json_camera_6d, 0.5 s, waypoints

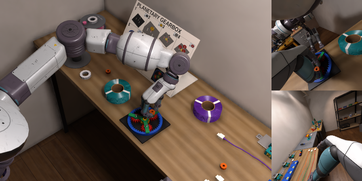R 215 366 854, 65 12 75, 54 62 -57, 119, tips 21 -14 152, 30 130 154, 6 130 155. L 71 86 1422, 1 70 72, 80 -44 41, 16, tips 22 -39 153, 33 -74 154, 9 -76 153. Base. Camera 1143, 0 -69 -72
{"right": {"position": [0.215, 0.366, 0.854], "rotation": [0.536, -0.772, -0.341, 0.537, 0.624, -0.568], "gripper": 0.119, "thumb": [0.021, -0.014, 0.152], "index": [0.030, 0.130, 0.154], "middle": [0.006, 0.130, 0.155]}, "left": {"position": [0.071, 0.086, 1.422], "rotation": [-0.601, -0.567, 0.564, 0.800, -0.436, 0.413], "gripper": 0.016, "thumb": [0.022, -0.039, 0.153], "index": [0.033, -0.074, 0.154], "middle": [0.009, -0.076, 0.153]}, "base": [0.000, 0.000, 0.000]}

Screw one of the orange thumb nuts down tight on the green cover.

{"right": {"position": [0.215, 0.365, 0.854], "rotation": [0.535, -0.772, -0.342, 0.538, 0.624, -0.566], "gripper": 0.119, "thumb": [0.021, -0.014, 0.152], "index": [0.030, 0.130, 0.154], "middle": [0.006, 0.130, 0.155]}, "left": {"position": [0.071, 0.086, 1.418], "rotation": [0.193, -0.710, 0.677, 0.981, 0.140, -0.134], "gripper": 0.018, "thumb": [0.022, -0.038, 0.153], "index": [0.033, -0.075, 0.154], "middle": [0.009, -0.077, 0.153]}, "base": [0.000, 0.000, 0.000]}
